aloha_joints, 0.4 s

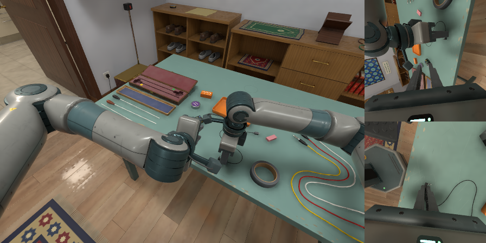R joints 62 47 -71 125 73 -99 15, 481 -223 12, 0 0 -100, 85 -53 0, 6. L joints 83 9 -96 136 -155 96 4, 503 -117 161, 71 -41 -57, -50 29 -82, 24. Torso joints 656. Camera 136 -13 584, 70 -10 -70, -14 -99 0
[1.447, 0.165, -1.673, 2.379, -2.705, 1.677, 0.067, 0.19, 1.078, 0.823, -1.240, 2.183, 1.272, -1.723, 0.265, 0.05, 0.656]

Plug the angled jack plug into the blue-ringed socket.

[1.445, 0.150, -1.673, 2.370, -2.705, 1.681, 0.069, 0.19, 1.112, 0.834, -1.196, 2.138, 1.402, -1.734, 0.216, 0.00, 0.656]
